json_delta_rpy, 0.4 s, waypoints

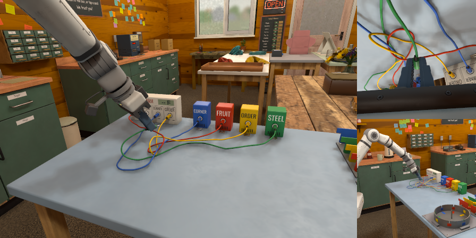R 675 237 70, 49 -13 -86, 27 96 0, 10. Camera 290 -189 312, 72 59 -37, 62 -78 -4

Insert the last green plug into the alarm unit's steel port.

{"arm": {"position": {"x": 47.4, "y": 118.4, "z": -9.0}, "rotation": {"roll": -0.3, "pitch": -0.2, "yaw": 26.3}, "grip": 0.00}}
